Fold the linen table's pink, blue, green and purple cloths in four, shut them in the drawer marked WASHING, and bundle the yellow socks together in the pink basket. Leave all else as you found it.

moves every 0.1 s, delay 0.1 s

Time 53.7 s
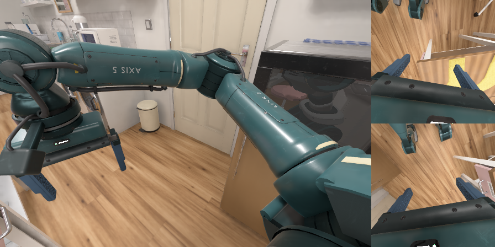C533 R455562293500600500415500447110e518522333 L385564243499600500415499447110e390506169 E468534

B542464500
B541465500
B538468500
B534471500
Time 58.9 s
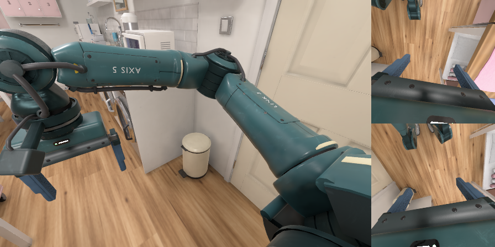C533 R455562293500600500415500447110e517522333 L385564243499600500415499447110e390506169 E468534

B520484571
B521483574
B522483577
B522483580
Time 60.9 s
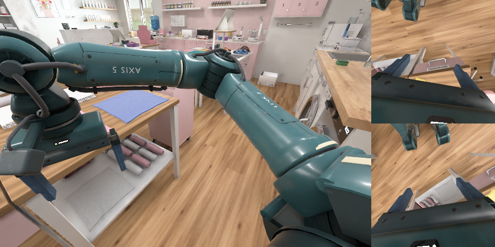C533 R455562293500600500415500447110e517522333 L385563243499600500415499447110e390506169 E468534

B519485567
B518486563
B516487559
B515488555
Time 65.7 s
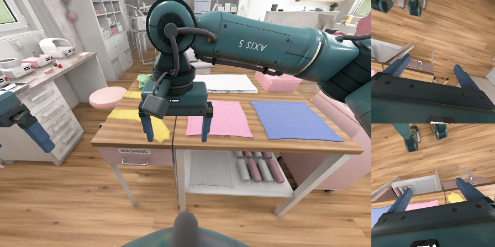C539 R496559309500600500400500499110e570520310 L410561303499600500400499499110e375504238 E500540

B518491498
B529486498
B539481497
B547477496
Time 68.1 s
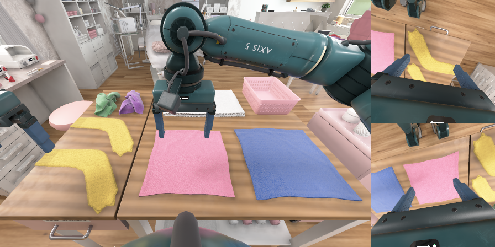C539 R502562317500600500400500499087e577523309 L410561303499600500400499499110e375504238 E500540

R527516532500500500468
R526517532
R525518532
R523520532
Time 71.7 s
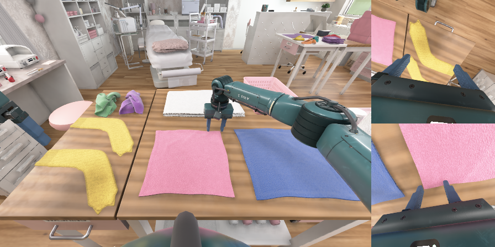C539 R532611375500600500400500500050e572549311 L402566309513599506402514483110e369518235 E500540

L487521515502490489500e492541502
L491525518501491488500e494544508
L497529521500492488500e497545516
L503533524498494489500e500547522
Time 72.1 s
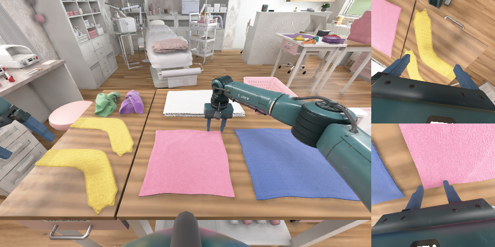C539 R532611375500600500400500500050e572548311 L399576316528595510409530471110e367536238 E500540

L511535526497496490500e505547527
L521534530497498491500e510544534
L529535532496500492500e514538537
L537531533496502494500e519532543
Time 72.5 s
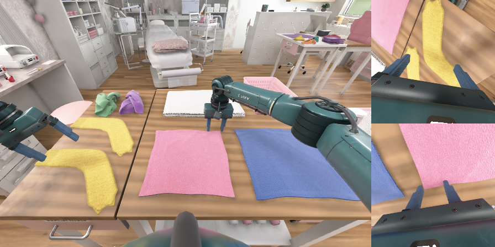C539 R532611375500600500400500500050e572548311 L407591329541591506415541466110e371555252 E500540

L545527534496504497500e524527547
L551523534496506499500e528520549
L553518532497508502500e532512551
L554512530498509505500e535505549
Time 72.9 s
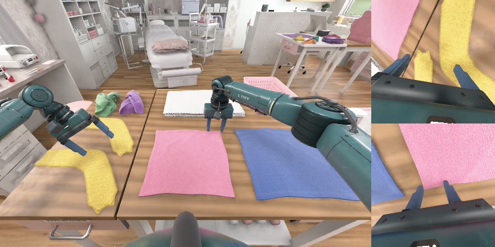C539 R532611375500600500400500500050e572548311 L427601343543590497413540471110e382564273 E500540

L554507527499509507500e537498547
L551502525500509508500e537492543
L547499523502509510500e537487539
L542495520503508512500e537484534
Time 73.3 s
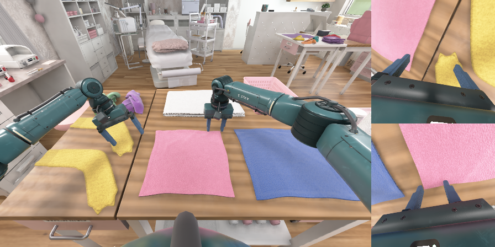C539 R532611375500600500400500500050e572548311 L449603354530595491406529484110e398561293 E500540

L537492518504507512500e535482529
L532491516504506512500e533481524
L527491514505506511500e529482519
L522490512505505510500e526483515
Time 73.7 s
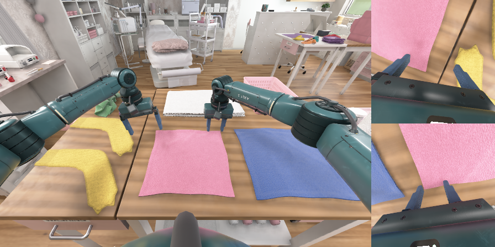C539 R532611375500600500400500500050e572548311 L463599362512599494401512494110e413553304 E500540

L517491510504504509500e521485510
L513492508504503507500
L509494505503502505500
L504496503
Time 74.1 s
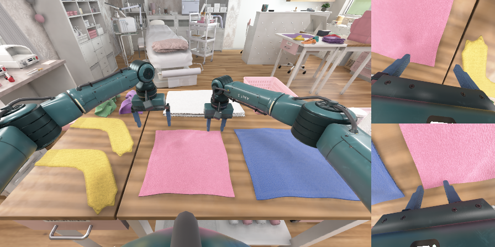C539 R532611375500600500400500500050e572548311 L469595365501600499400501499110e421548308 E500540

L501498501501500501500
L500500500
hold
hold
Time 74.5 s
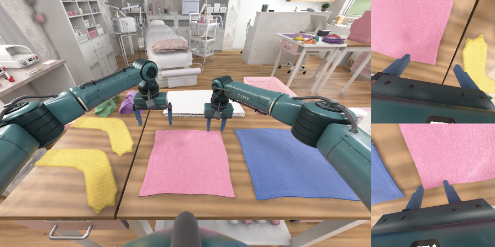C539 R532611375500600500400500500050e572548311 L469595366500600500400500500110e421548308 E500540

hold
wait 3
L504516509500500500460
L509532519500500500460
L512540523499500500460
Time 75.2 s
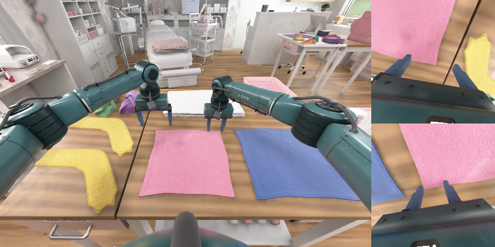C539 R532611375500600500400500500050e572548311 L470601369500600500400500500096e426550309 E500540

L511536522500500500460
L506523513501500500463
L502508505
hold
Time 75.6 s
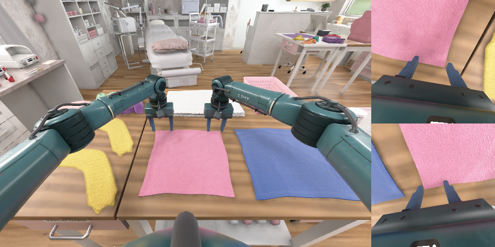C539 R532611375500600500400500500050e572548311 L473611375500600500400500499070e436554310 E500540

hold
hold
hold
hold
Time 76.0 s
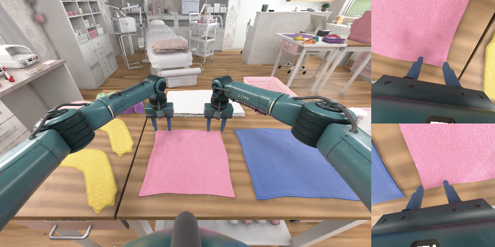C539 R532611375500600500400500500050e572548311 L473611375500600500400500500050e435554310 E500540

hold
R499502500 L500503501
R498505500500499500500 L500505502
R498506500 L501506502
R498506501 L501505501
R498505501 L500505501
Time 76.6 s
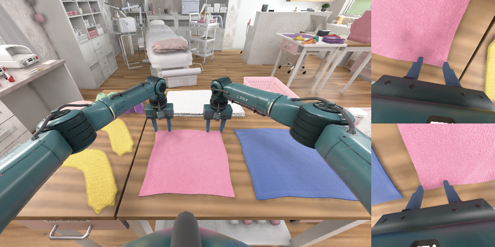C539 R531613375500600500400500499050e571550311 L473613376500600500400500500050e437554310 E500540

R498505500 L500505502
R498506500 L500506502
R498506500 L500506501
R498505500 L500504501
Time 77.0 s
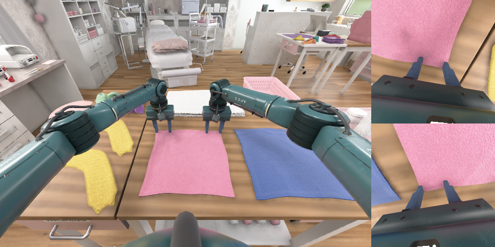C539 R530615375500600500400500499050e569551311 L473615376500600500400500500050e438555310 E500540

hold
hold
R500500500
hold
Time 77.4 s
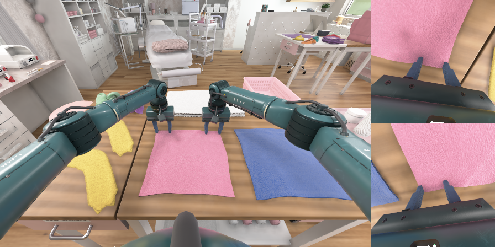C539 R530616375500600500400500499050e569551312 L473616377500600500400500500050e439555310 E500540

R500501500
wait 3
L500501500
R500502500 L500502500
R500503500 L500503500
hold
R500503500 L500503500
hold
L500504500
R500504500
hold
hold
R499504500499500499490 L501504500500500499490
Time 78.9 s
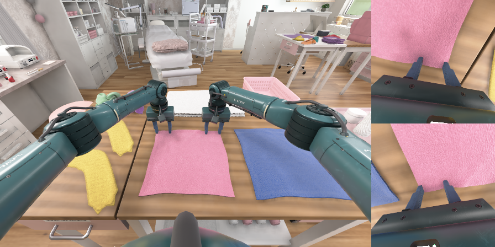C539 R530616375500600500400500499050e569551312 L473616377500600500400500500050e439556310 E500540

R496504500499500499490 L504504500499500499490
R494504500499500499490 L506504500499500499490
R494504500499500499490 L508504500499500499490
R492504500499500500490 L508504500500500500490
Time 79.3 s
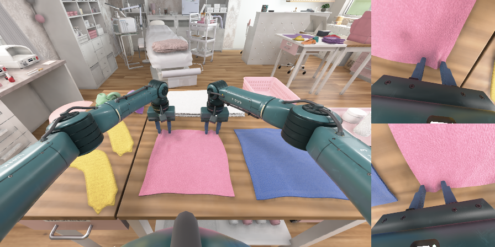C539 R527616375500600500400500499031e566551312 L475616377500600500400500499031e441555310 E500540

R493504500500500500490 L508504500500500500490
R493504500500500500490 L508504500500500499490
R496504500500500500490 L505503500499500499490
R497504500499500500490 L503504499499500500492
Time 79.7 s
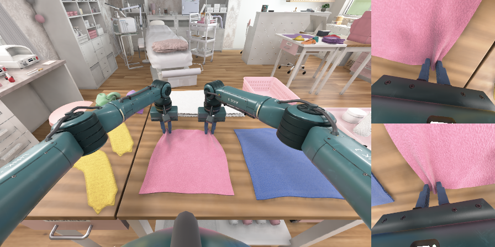C539 R525616375500600500400500499012e564551312 L478616377500600500400500500012e443555311 E500540

R499504500499500500494 L502504499500500500494
R500503500500500500495
L500504500
R501504500
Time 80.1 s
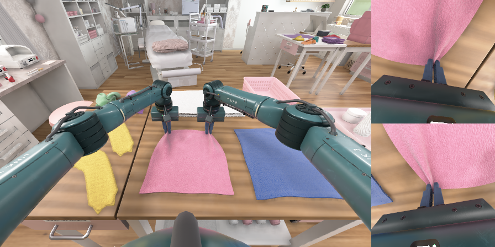C539 R525616375500600500400500499005e564551312 L478616377500600500400500500006e443555311 E500540

hold
L500504500499500500490
hold
hold
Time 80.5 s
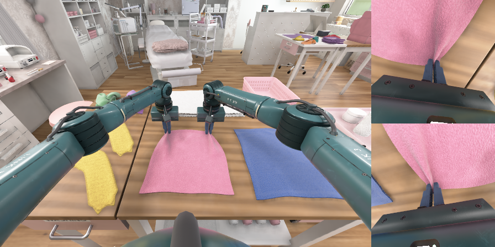C539 R525616375500600500400500499005e564551312 L478616377500600500400500500005e444555311 E500540

R501499497501500499500 L500498497501500500500
R500493494503500500500 L500492494503500500500
R500485490505500500490 L499485489505499500500
R500480487507501500500 L499480486506499500500
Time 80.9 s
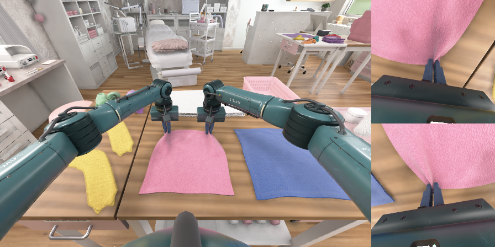C539 R525613372501600504400501499005e571549311 L478613374500600504400500499005e436556310 E500540

R499479485507501500500 L499479483507500500500
R499481483506500501500 L499481482506500500500
R499483481505500500500 L499483481506500500500
R499484480506500500500 L500484479506500500500
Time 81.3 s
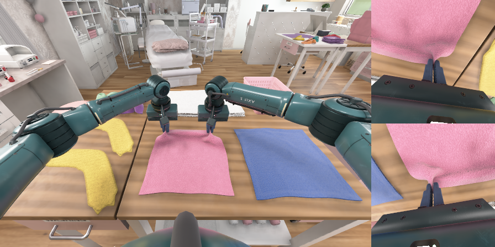C539 R525604365500599514400500500005e582545309 L478605367500599515400500499005e423555307 E500540

R499486479506500500500 L499486478505500500500
R500487479505500500500 L499487477505500500500e481497494
R499489478505500500500 L499489477505500500500e482495494
R499491477505500500500 L499490476505500500500
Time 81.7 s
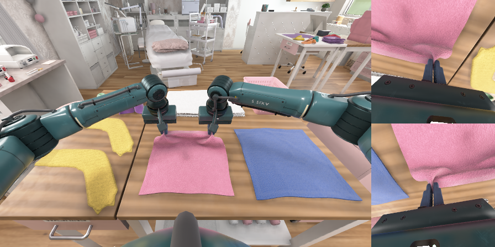C539 R525599356500597523400501500005e590542306 L478599357500597523400500499005e415554304 E500540

R499492476505500500500 L499491476505500500500
R499493477505500500500 L500493475505500500500
R500494476506500500500 L499495475505500500500
R500496475505500500500 L499496475505500500500
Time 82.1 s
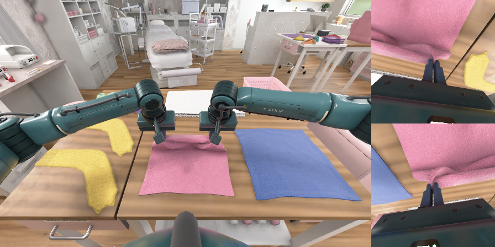C539 R525596346500595531400500500005e596540304 L478596346500595531400500499005e409554302 E500540

R499498475505500500500 L499498475505500500500
R499500476505500500500 L499500475505500500500
R499501476505500500500 L499501474505500500500
R499502475505500500500 L500502474506500500500
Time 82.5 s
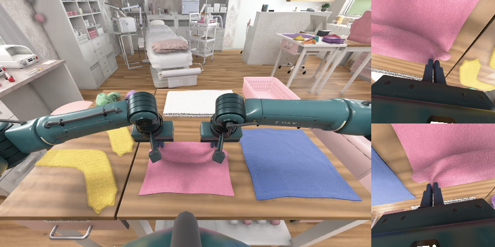C539 R524595335500592538400500499005e599541302 L478596335501592539400501499005e404555299 E500540

R499503475506500500500 L500503475506500501500
R499504475506500500500 L500504475505499501500e497501499
R499506476506500500500 L499507475505499500500e498503498
R499509477506500500500 L499509476506500500500
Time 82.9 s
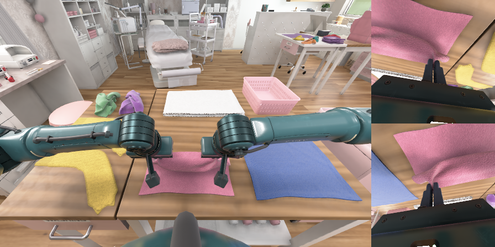C539 R524597324500588547400500500005e599542302 L478597324500589546400500499005e403557298 E500540

R499511477506500500500 L499511477506500500500
R499513478506500500500 L499513478506500500500
R500514480506500500500 L500514479506500500500
R500516480506500500500 L500516480507500501500
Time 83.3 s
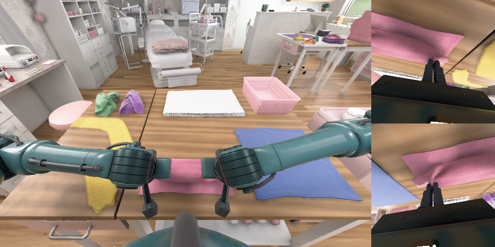C539 R524602315500584554400500499005e597547302 L478602315500584554400501499005e404562296 E500540

R499518482507500500500 L500518482507500501500
R499519484507500499500e485511507 L500518485507500500500
R499516488506500500500e485504507 L500515489505500500500
R500511493504500500500e489501505 L500511492504500500500
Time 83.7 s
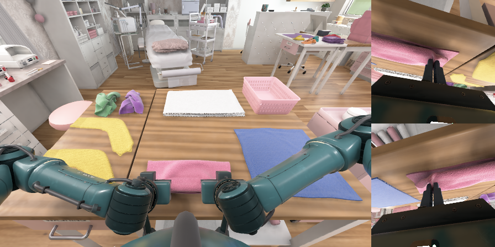C539 R524609308500578562400500499005e592552305 L478609308500578562400500499005e406568295 E500540

L500506496
R500502499
R500500500500500500500
hold
R500500500
hold
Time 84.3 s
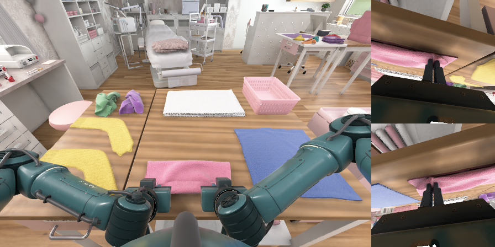C539 R524611308500577564400500500005e590552305 L478611307500577564400500499005e406570294 E500540

hold
hold
hold
R501501500
L501500500
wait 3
R500494505 L499495505
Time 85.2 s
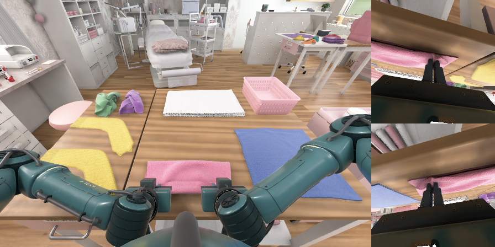C539 R524611307500577564400500499005e590552305 L478611307500577564400500499005e406570295 E500540

R500488510 L499489510
R501482516499500501500 L499483516499500500500
R501479521 L499479521e494481505
R501478524499500500500 L499479523498500499500e494478504
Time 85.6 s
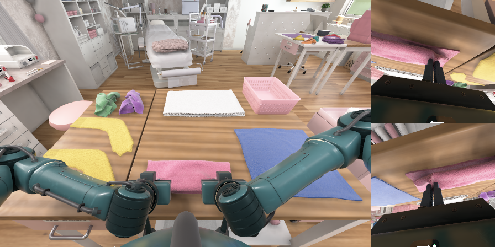C539 R525605312500578563400500499005e594546304 L478606312500578563400500499005e405564296 E500540

R500479524499500500500 L499480524
R500480525498500501500 L500481525498500500500
R500481526 L500481526
R501482526498501500500 L500482526499500500500
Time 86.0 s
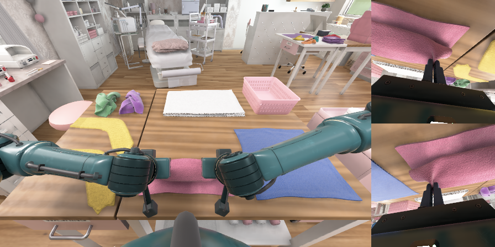C539 R525597323499579561400500499005e598538302 L477597323500579561400500499005e403557297 E500540

R501483526498501500500 L500483526498500499500
R500485528498500500500 L500485528498500500500
R501488529 L500487529498500500500
R501493530499500500500 L500492530
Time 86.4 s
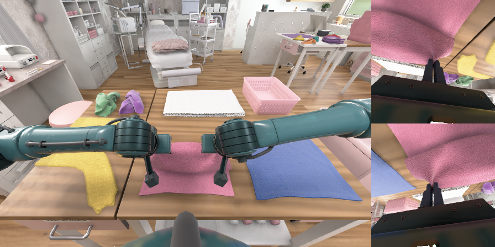C539 R524590335500581559400500500005e599534302 L477590335499581559400500499005e403553298 E500540

R501497531499500500500 L500497531e503493503
R500500532 L500501532500500500500
R501503532 L500503532
R501506529 L500506529
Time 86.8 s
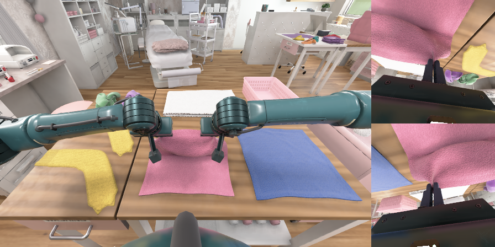C539 R524589348500582558400500499005e598534303 L477589348499582557400500499005e404551300 E500540

R501507524502500500500 L500507524502500500500
R500506504507500500500 L500507504507500500500
R500505483511500500500 L500506483511500500500
R500504472512500500500 L499504472511500500500
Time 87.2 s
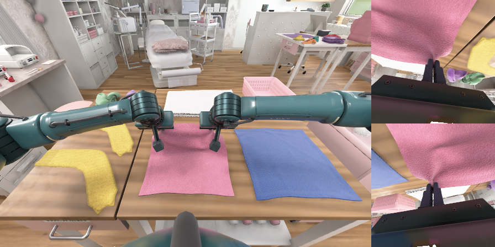C539 R524592354500578563400500499005e598537302 L477592353500578562400500499005e404554299 E500540

R499504470510500500500 L499504470510499500500e493507494
R499506470509501500500 L499505470509499500500e495508495
R500506470509501500500 L500507470509500500500e498510496
R500509471508500500500 L500509471508500500500
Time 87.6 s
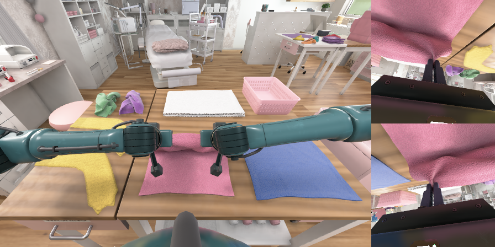C539 R524594341500568574400500500005e598541302 L477594341500568573400501499005e402558297 E500540

R500511472508500500500 L500512473508499500500
R499514472508500500500 L500514473508499501500
R498514472508500500500e476496513 L500514473507500501500
R498514473507500500500e455471522 L499514473507500500500
